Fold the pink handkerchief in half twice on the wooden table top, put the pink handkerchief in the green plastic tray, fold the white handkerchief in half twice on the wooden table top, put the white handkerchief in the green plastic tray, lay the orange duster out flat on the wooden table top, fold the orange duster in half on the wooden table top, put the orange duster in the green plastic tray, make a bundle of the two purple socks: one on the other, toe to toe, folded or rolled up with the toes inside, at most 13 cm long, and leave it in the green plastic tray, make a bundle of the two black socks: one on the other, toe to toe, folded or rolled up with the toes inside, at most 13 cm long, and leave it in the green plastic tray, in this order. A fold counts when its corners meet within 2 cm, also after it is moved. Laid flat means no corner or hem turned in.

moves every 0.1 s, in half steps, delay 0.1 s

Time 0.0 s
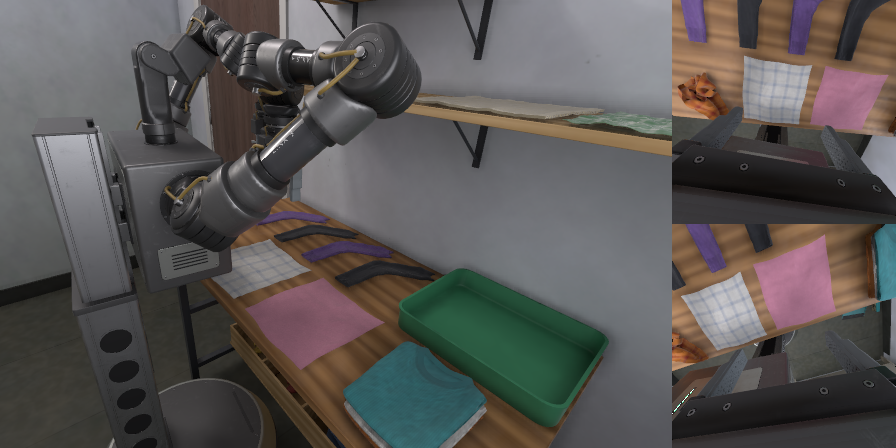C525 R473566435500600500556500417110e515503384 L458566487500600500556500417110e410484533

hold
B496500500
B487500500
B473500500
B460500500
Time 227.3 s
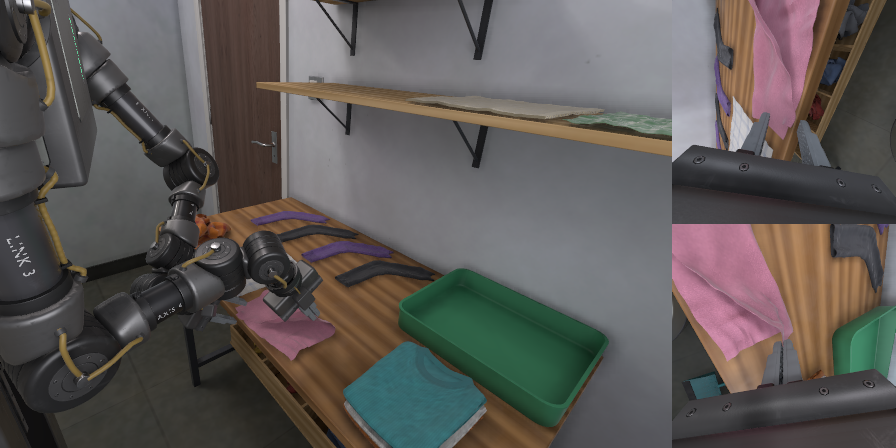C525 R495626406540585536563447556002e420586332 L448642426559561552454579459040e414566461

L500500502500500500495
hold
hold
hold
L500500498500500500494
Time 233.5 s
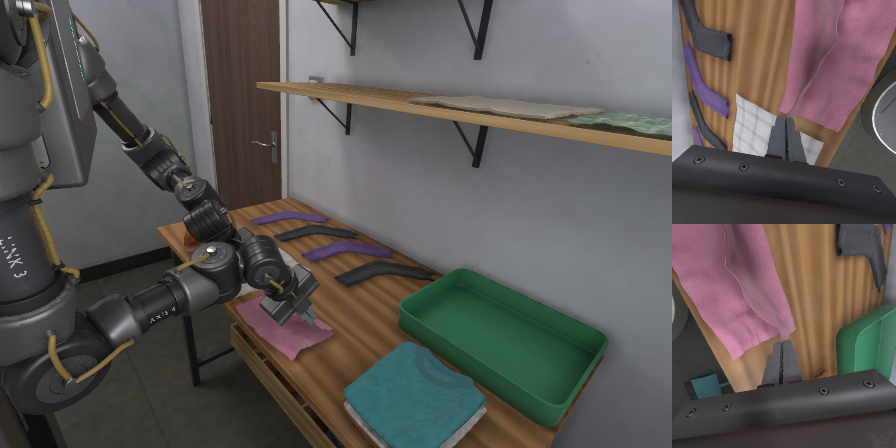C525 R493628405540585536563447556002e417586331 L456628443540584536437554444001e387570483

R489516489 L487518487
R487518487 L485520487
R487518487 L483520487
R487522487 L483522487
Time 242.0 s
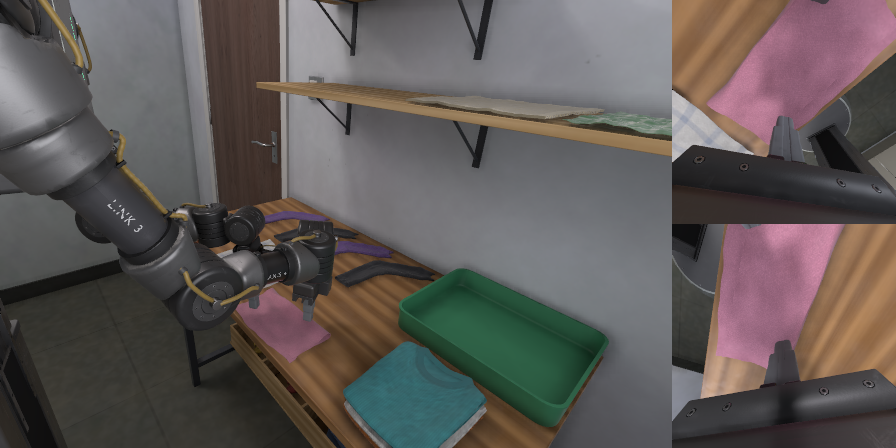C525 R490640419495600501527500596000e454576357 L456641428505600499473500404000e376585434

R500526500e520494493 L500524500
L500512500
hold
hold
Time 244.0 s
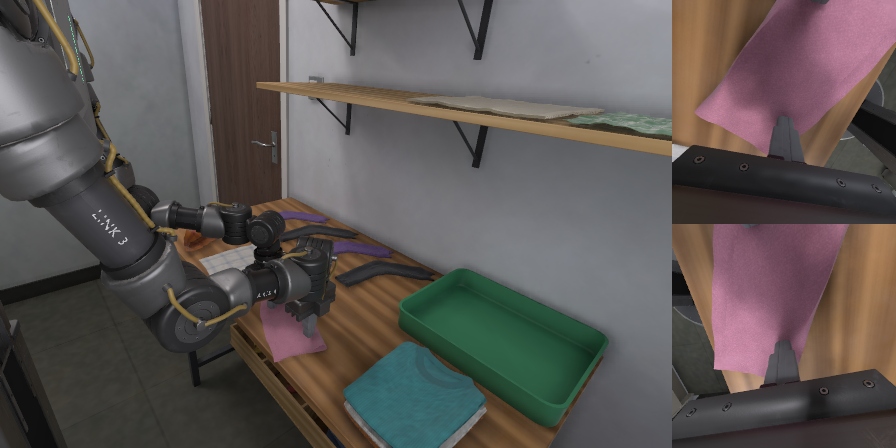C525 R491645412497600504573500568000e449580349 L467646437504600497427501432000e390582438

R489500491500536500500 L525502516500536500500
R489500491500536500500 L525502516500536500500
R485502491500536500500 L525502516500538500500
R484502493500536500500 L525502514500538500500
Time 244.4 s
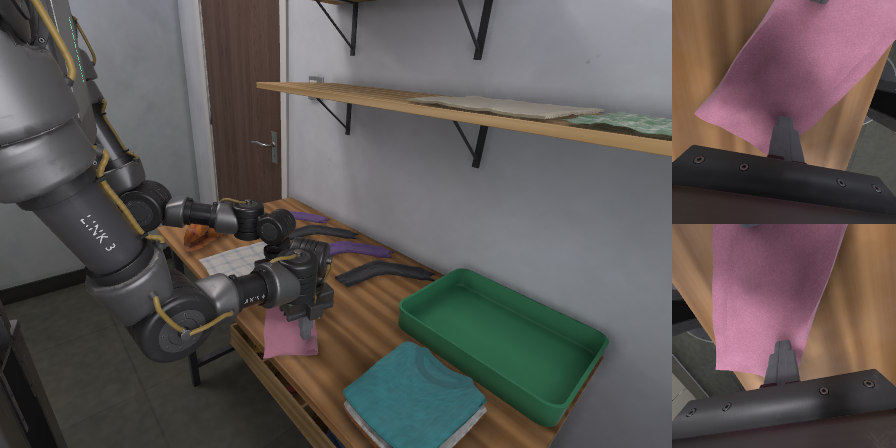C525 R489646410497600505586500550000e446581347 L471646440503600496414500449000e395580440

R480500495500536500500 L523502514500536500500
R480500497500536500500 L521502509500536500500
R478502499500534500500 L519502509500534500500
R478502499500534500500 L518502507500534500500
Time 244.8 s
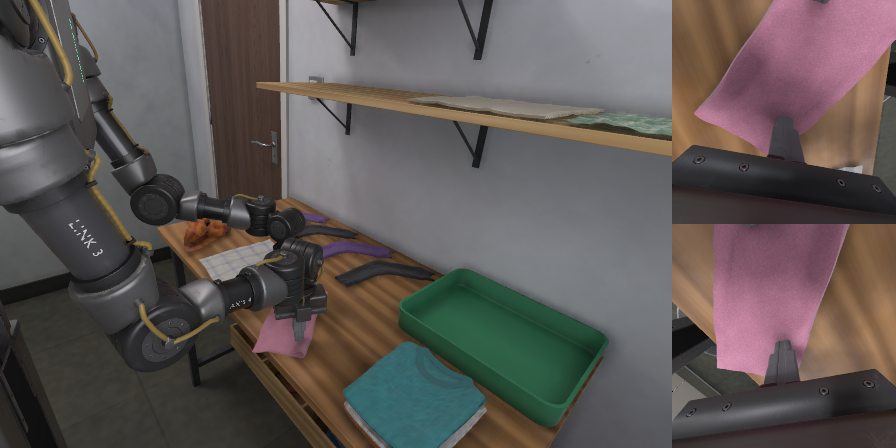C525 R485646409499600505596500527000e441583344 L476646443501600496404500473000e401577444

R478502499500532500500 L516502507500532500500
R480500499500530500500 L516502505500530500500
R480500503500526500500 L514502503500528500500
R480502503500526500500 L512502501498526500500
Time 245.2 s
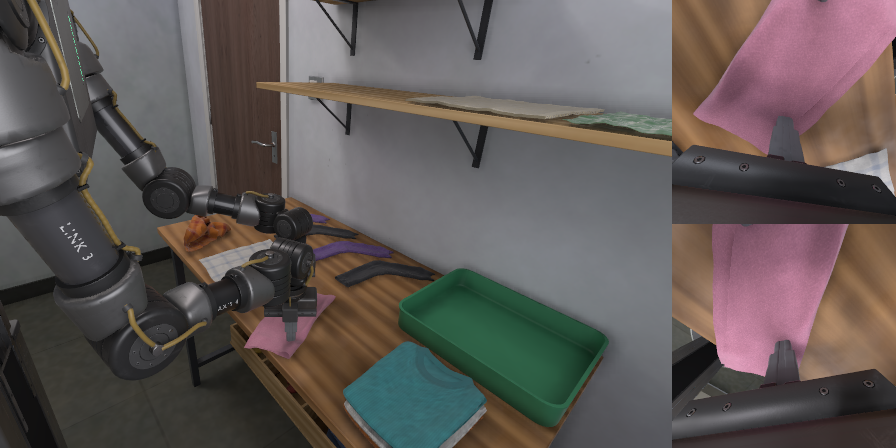C525 R481646409500600506600500505000e438584342 L479646444500600496400500495000e407574447

R482502503500524500500 L512502501498524500500
R484502503500522500500 L510502501500522500500
R486500503500520500500 L510502501500520498500
R486500503500518500500 L508502501500520500500
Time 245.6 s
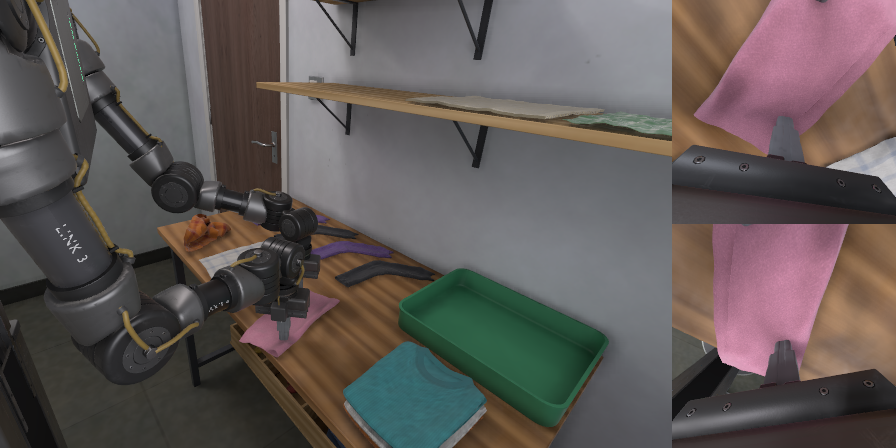C525 R477646409501600506599500486000e435584340 L481646444499600495401500514000e412571450

R486502503500516500500 L508502501500518500500
R488502505500516500500 L508502499500516500500
R488500503500516500500 L506502498500514500500
R488500503500514500500 L504502498500514500500
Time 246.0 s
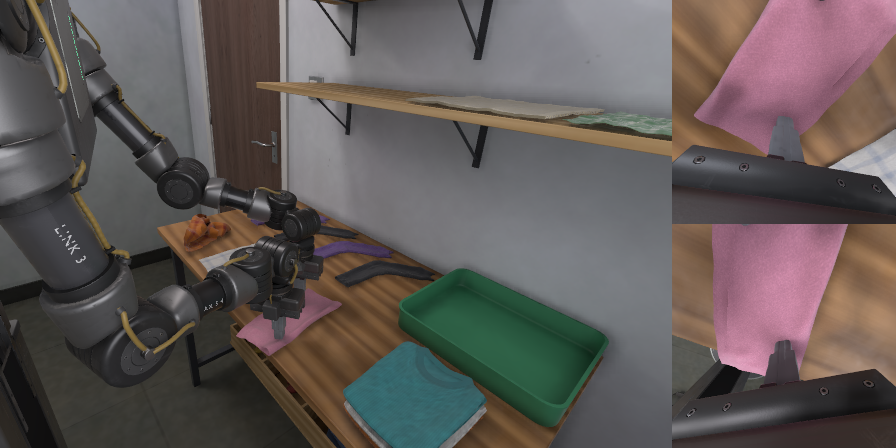C525 R474646410502600505597500475000e435584340 L483646444499600496403500525000e414569451

hold
L502502498
hold
hold
hold
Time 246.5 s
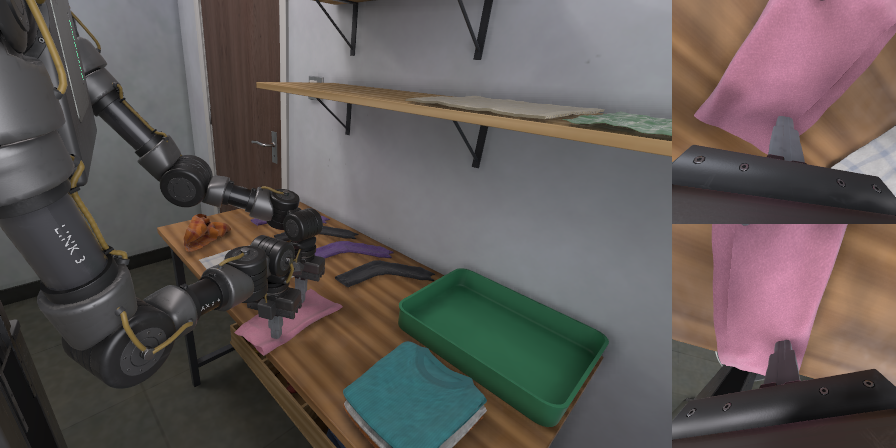C525 R473646410502600505595500470000e434585339 L484646444498600496405500531000e415568451

R500502500500504500500 L504502498498502500500
R502502498500506500500 L508502495500506500500
R502502496500508500500 L512502493500508500500
R504502496500510500500 L515502491500510500500
R504500496500510500500 L515502491500508500500
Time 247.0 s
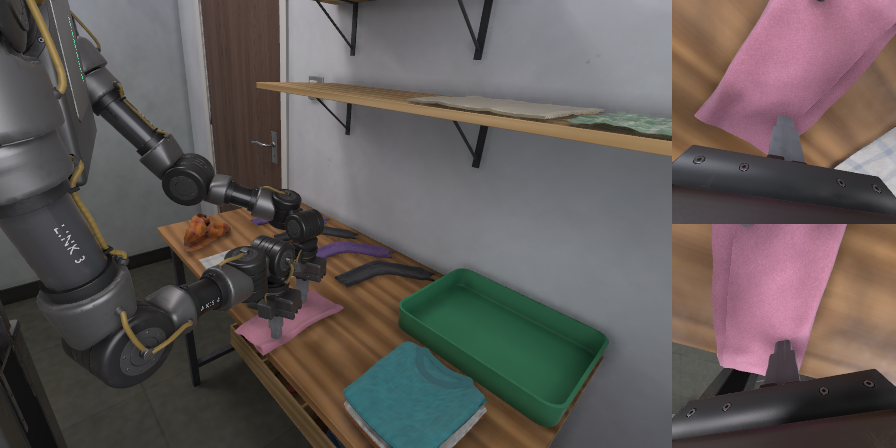C525 R473646410502600505594499466000e434585339 L485646443498600496406500534000e417567451

R504500496500508500500 L513502491500506500500
L508502495500504500500
hold
hold
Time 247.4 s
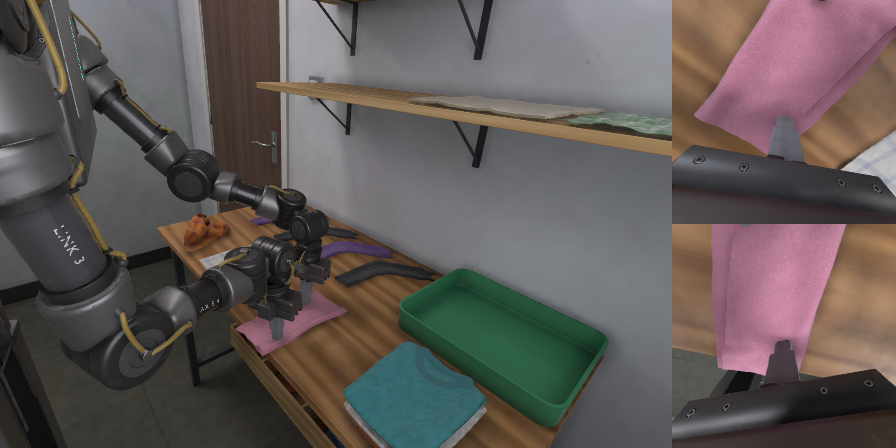C525 R474646409503600505592500461000e434585339 L487646442498600496408500539000e420564451

hold
R500486500 L500486498
R500472500 L500472498
R500468500500498500500 L500466500498498498500
R500474500500496498510 L498472500498496496510
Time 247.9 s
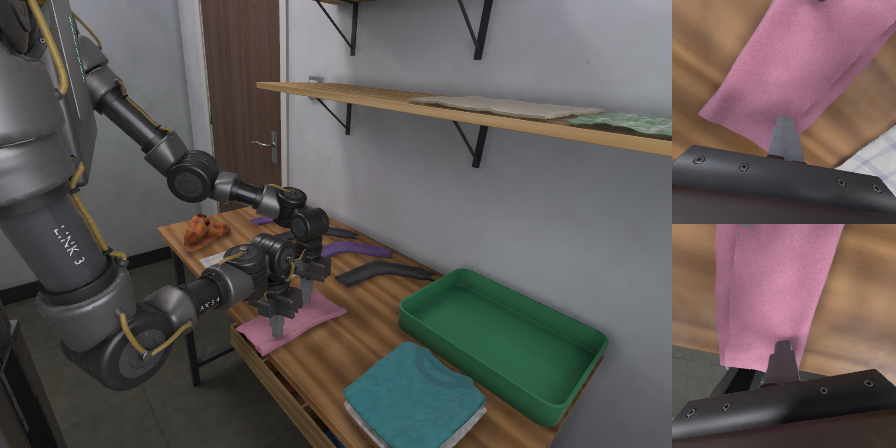C525 R474643409503600505592500461000e434585338 L487643442498600496408500539000e420565451

R500478498500490494506 L494478498496490494506
R500482496501486490508 L490484495495486492506
R501484492501482488500 L486484493495482490500
R501484490501480486507 L481484491495482490507
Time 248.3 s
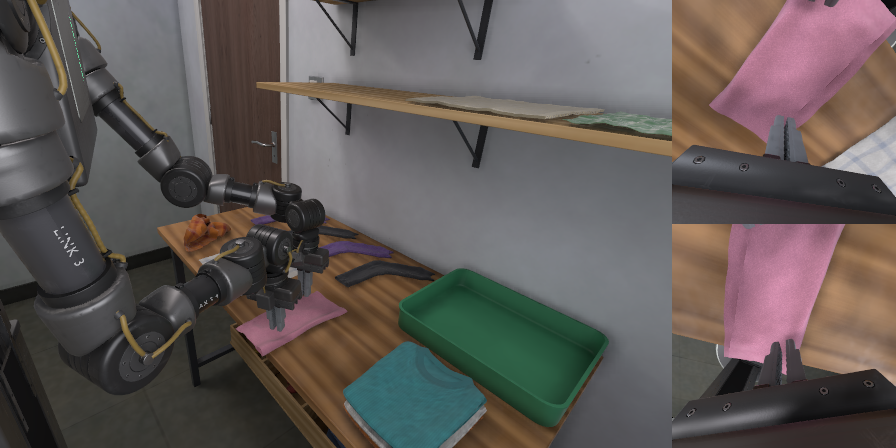C525 R474638409506600506594496467002e435585336 L486638441503600493406505534002e415569449

R501484486501478486500 L473486484493480488500
R499484482501478484504 L465488482493478486503
R497488480501476484500 L459488477493476486500
R497490480501474482503 L457490477493474484504
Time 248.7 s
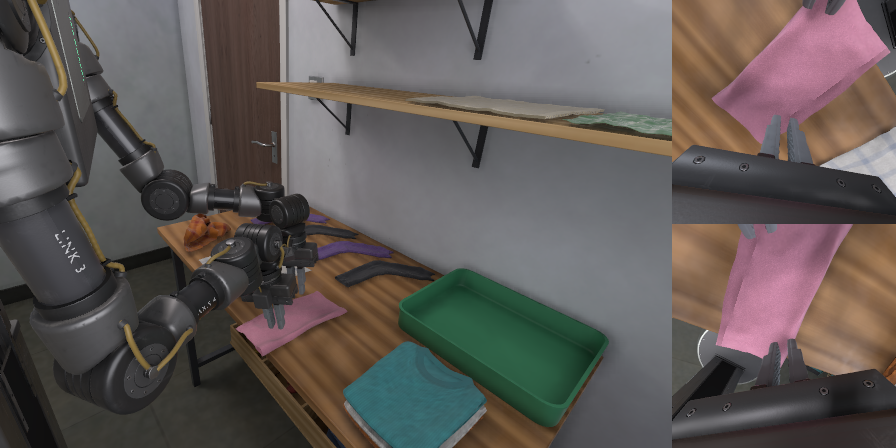C525 R474635406515599508597487481012e439585329 L481636439513599490403514520011e404576444

R495494482501472480500 L458494473493474482500
R495496484503470478503 L460498473493472480503
R491498487505470478500 L462500471497472478500
R489500487507470478504 L464500470502474476503
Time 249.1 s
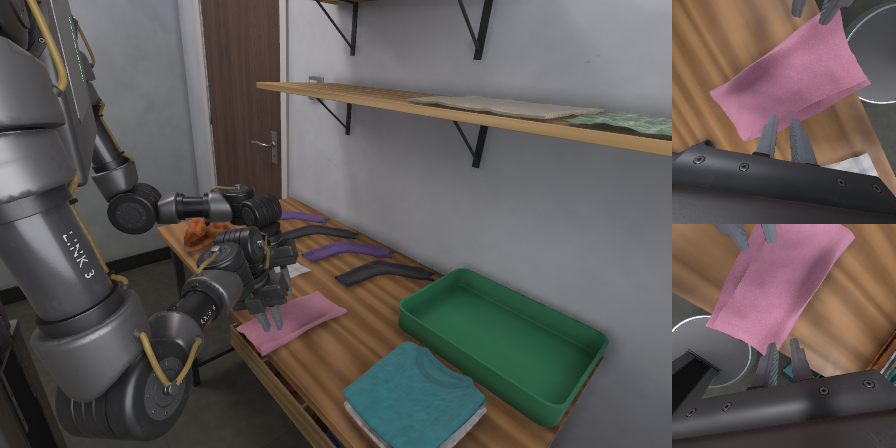C525 R473634402527595513596473499018e449583318 L473634434527596489404527501018e387583440

R487500487507472480500 L464500466502476476500
R487502487507472480503 L464502466501476478503
R485502491509474483500 L466502468501476478500
R485502491507476482500 L468504470501478480500
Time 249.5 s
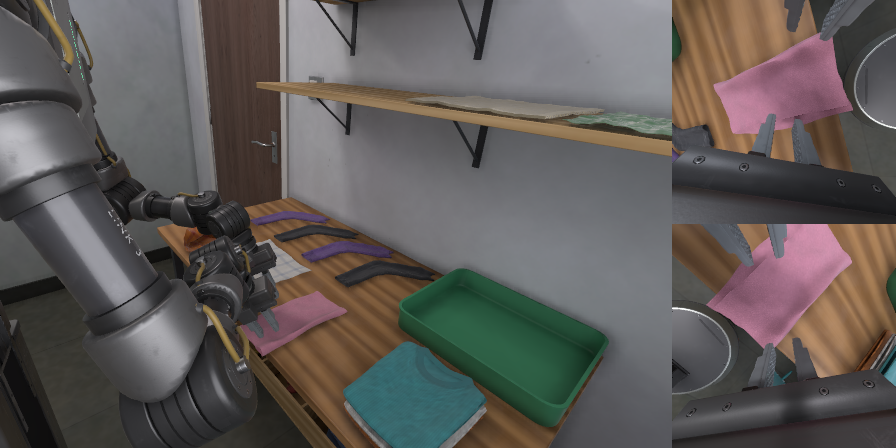C525 R470633400537590524589458517025e472574313 L466634427543590497411542484024e371584456

R485502491507478484503 L468504474501480482503e522476564
R485502489507478484500 L468504474501480482500e541480541
R485504489507478484500 L468504474503480482500e561482522
R493502490503480486500e527446612 L473504482503484486500e562486508
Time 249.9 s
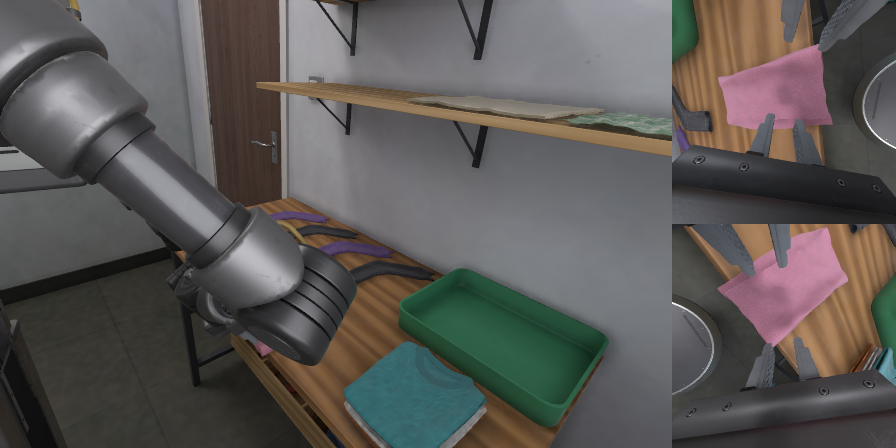C525 R467634397543583535580447528028e494556329 L459634421554584505420553472027e374579470

R500500496501490492500e501486546 L484502493503490492500
Re489518491
Re483526477
Re481526477 L500500496
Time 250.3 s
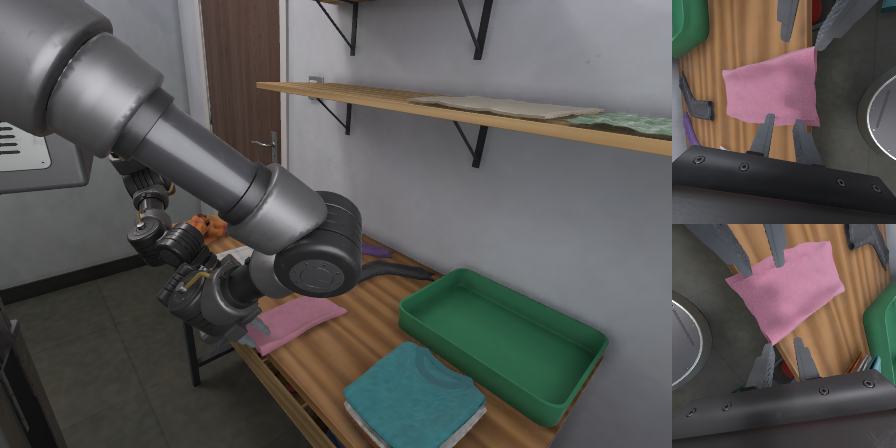C525 R467635396545580540574441533028e497551342 L456635420559580511426559467027e382577471

Re479528477
Re476532474
R500500502e474534470
Re470534466
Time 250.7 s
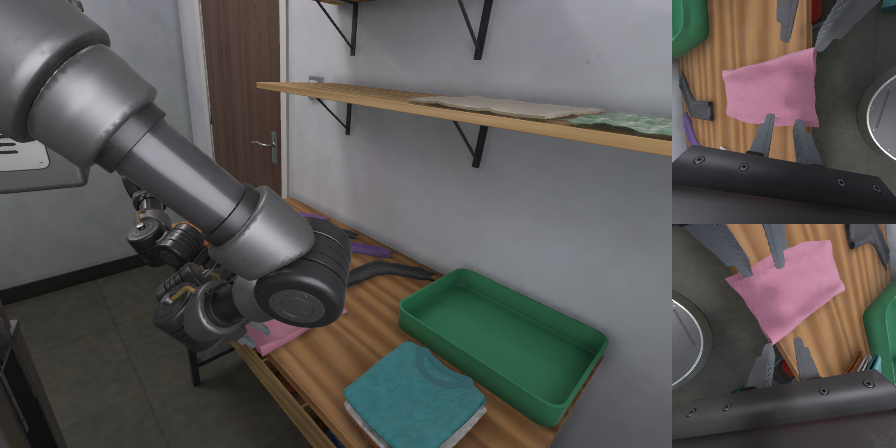C525 R466634396545580540574442533028e493557336 L456635419559580511426559467027e382577471

Re466536460
Re461538455
Re455540449
Re451540449
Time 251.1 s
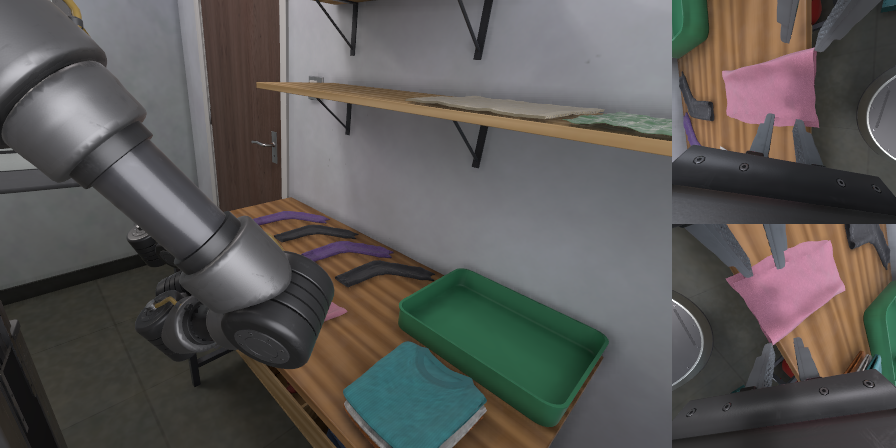C525 R466634396545580540574442533028e484566325 L456635419559580511426559467027e382577471

Re447538449
Re441536448
Re437534450
Re433534452
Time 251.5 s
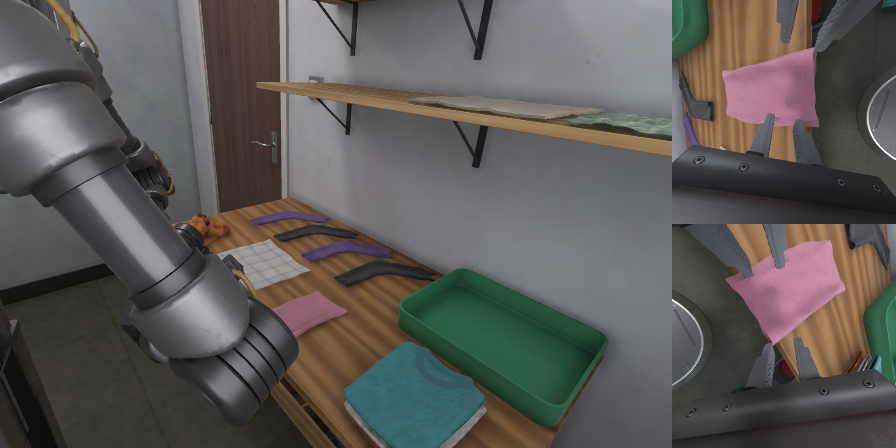C525 R466634396545580540574442533028e476572317 L456635419559580511426559467027e382577471

Re429532455
Re424528459
Re420526463
R498500500502498498503e420524469 L500500500500500500503
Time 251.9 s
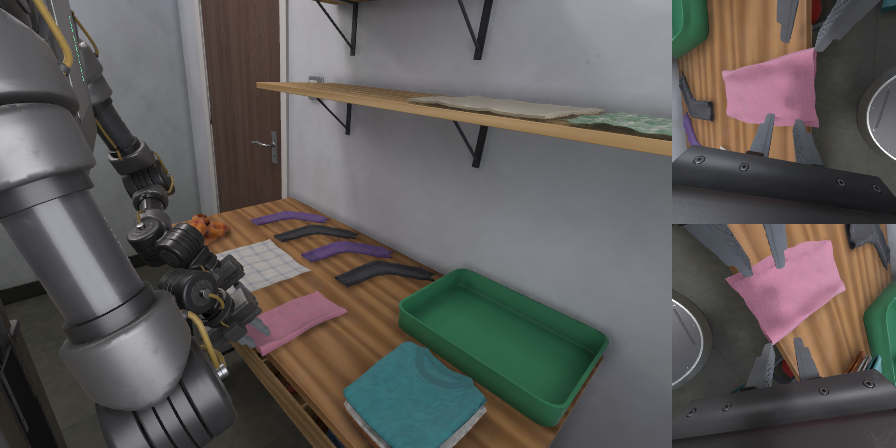C525 R467634396545580540574442533028e462578308 L456635419559580511426559467027e382577471

R494500496502492494500e442514468 L491502491500494494500
R491502491505484486504 L479502481501486486505
R491506487509478483500 L472506472505480482500e519522421
R487510487511478483500 L474508468509478481500e457542385
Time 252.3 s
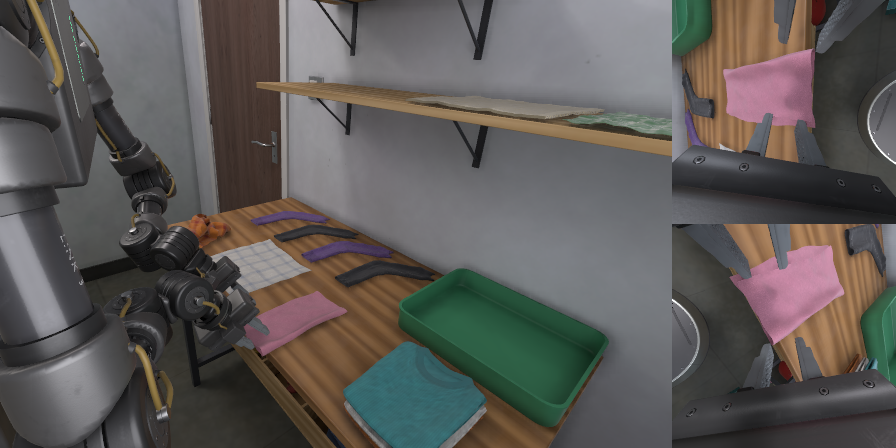C525 R466634395546577543570438536032e450581302 L454635418562577513430562464032e384578468

R485514487511480483500 L472514470511480483500e416544374
R483514491511482485503 L469516476513480485503e413532384
R484518495511484487500 L473518482513482487500e438518404
R490520497509484489500 L483520485511484487500e459510417
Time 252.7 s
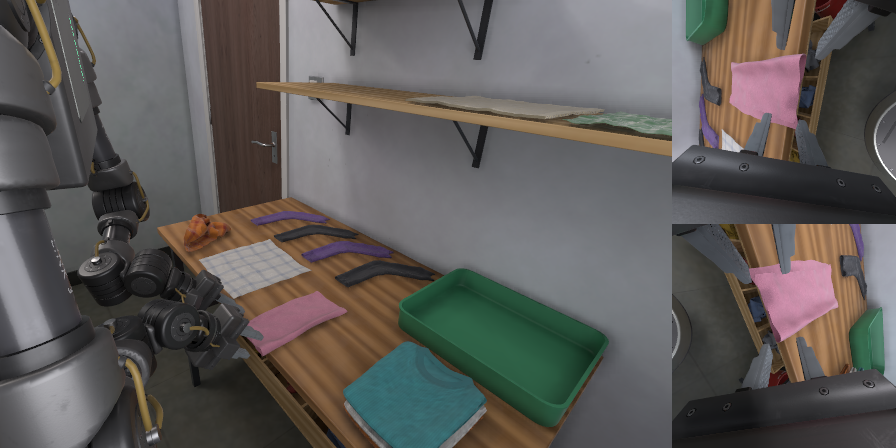C525 R463637393548568556556428540035e451579295 L449637412568568527443572460035e373585446

R496522498507486490500 L493522492509486489500e474504436
R500520500506490492500 L498520494505490492500e483500453
R505522508 L506522502502494496500e488498469
R509524515502498498500 L513524511e491500483
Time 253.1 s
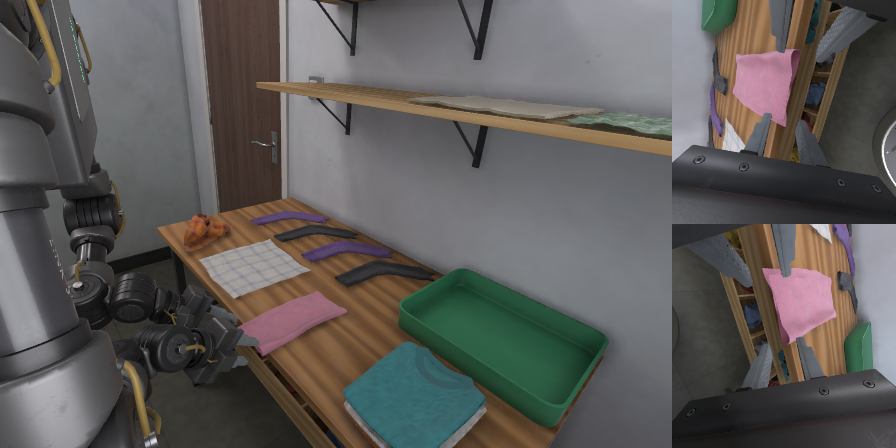C525 R462641392547561564547422541035e452578293 L447642409570561537453578460035e367586433

R511518515 L511520513e495500492
R508510506 L508510506
L502502500500500500500
hold
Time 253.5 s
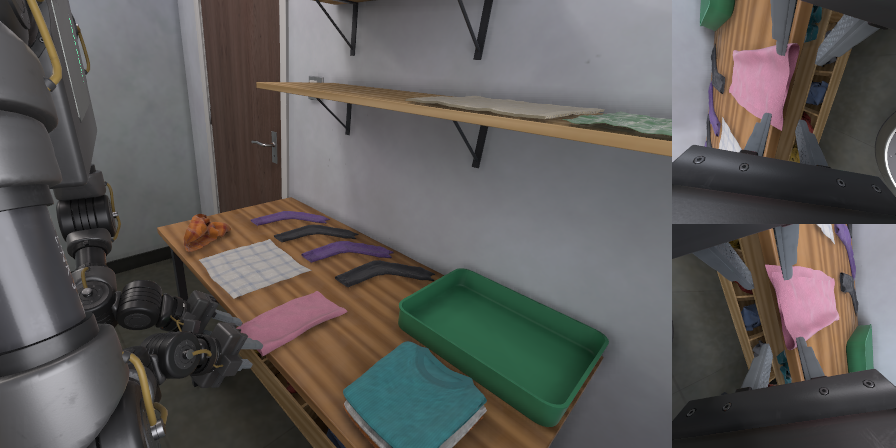C525 R463645395547560565546421541035e452578296 L449645411570560539454579459035e366586431

hold
R506500504 L504500504
R511500511 L511500509e498502502
R517500517 L519500515e498502502
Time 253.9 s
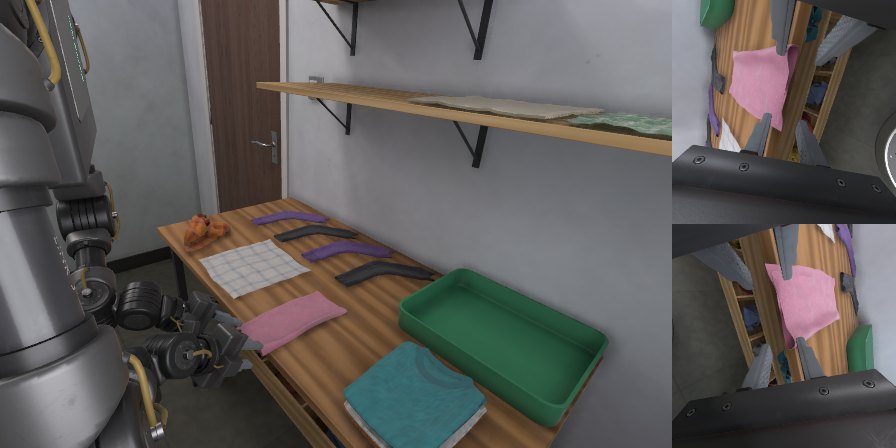C525 R464645394547560565546421541035e453578296 L449645411570560539454579459035e366586431

R519500517 L521500517e500500502
R519500517 L519500515
R515498513 L515500511
R507498508 L510500507
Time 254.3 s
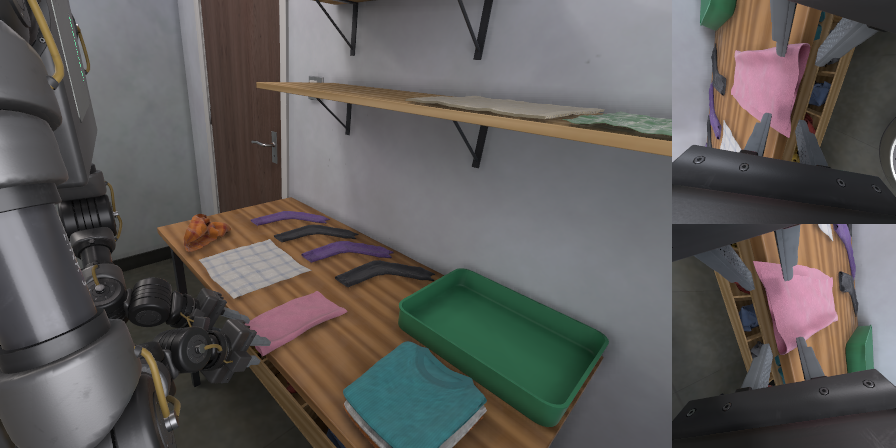C525 R467645398547560565546421541035e455578298 L453645414570560539454579459035e366586431

R502500502
hold
hold
hold
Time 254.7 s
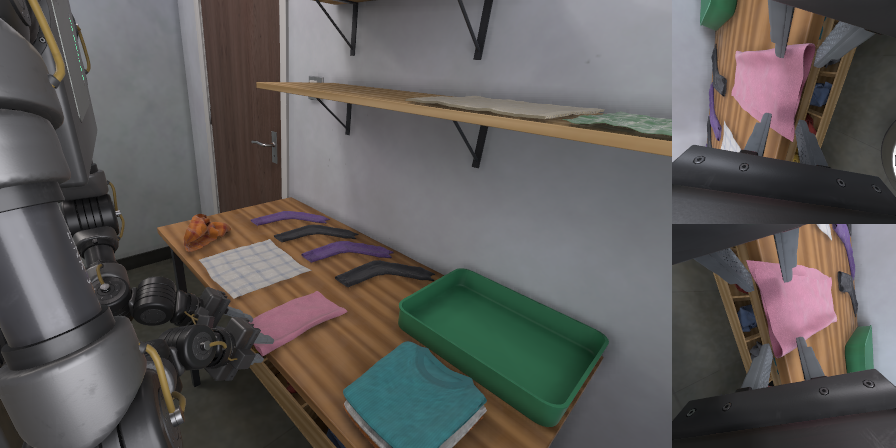C525 R468645399547560565546421541035e455578299 L454645415570560539454579459035e367586432

R500500500500500500465 L500500502500500500465
hold
hold
hold
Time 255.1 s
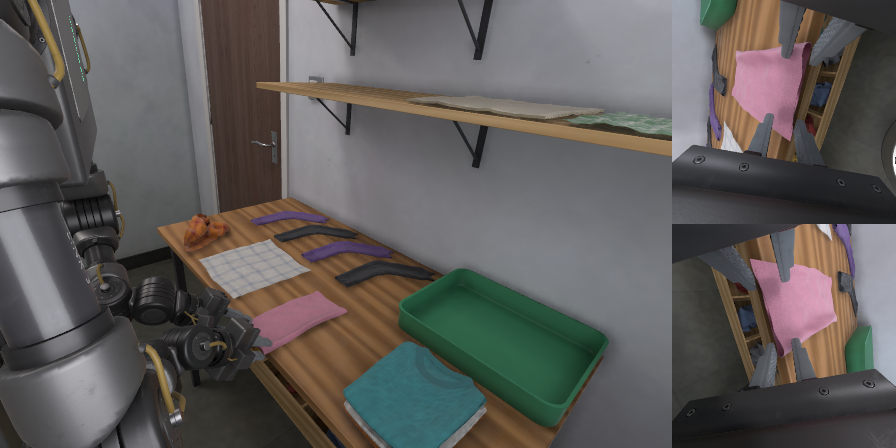C525 R468645399547560565546421541015e455578299 L454645415570560539454579459023e367586432

hold
hold
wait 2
L500500498e508500506
Le523500517
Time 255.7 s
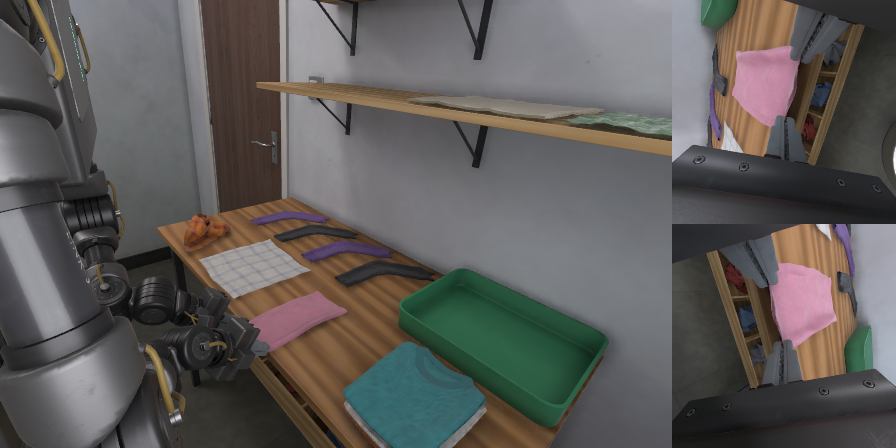C525 R468645399547560565546421540002e455578299 L454645415570560539454579459002e367586432

Le536498526
Le542496529
Le542494527
Le543494525
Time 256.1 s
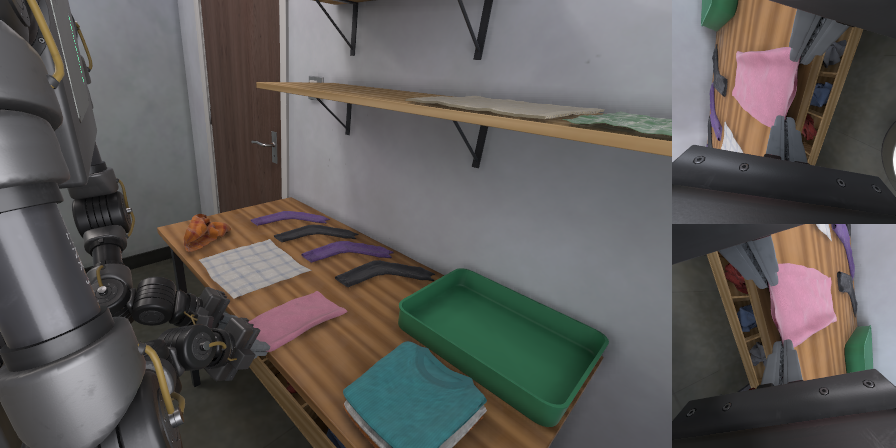C525 R468645399547560565546421540002e455578299 L454645415570560539454579459002e373586436

hold
Le517496509
hold
hold
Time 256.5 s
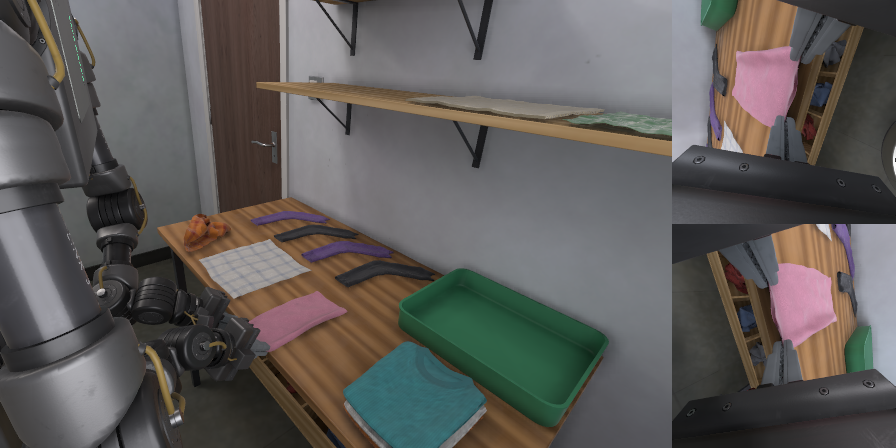C525 R468645399547560565546421540002e455578299 L454645415570560539454579459002e379585439

hold
R500492502498500502500 L500492500498500502500
R502482502496500504500 L500482502496500504500e494502508
R504474502496500504500 L502476502496500504500e489502509
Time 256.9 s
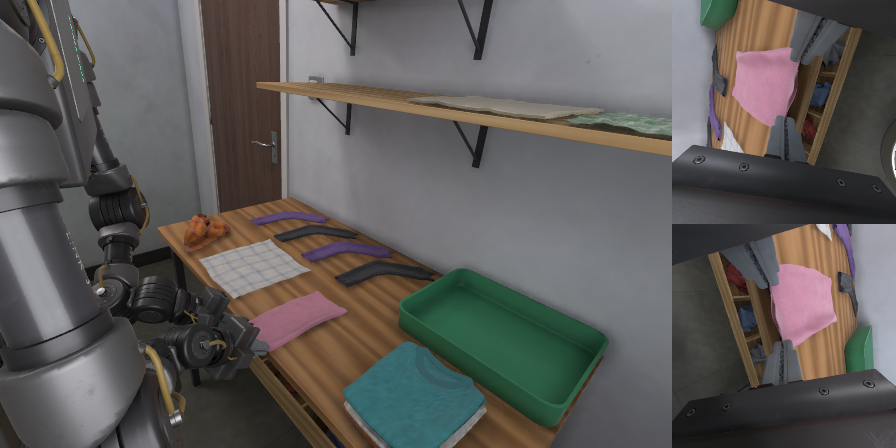C525 R468644399546561564546422541002e455578299 L454644415569561538454578459002e379585440

R504474504496500506500 L504476504496500504500e490502507
R506472504496500506500 L506472504496500506500e490500503
R508470506496500506500 L508470506496500506500e486502501
R511468509494500506500 L511468509496500506500e486502501
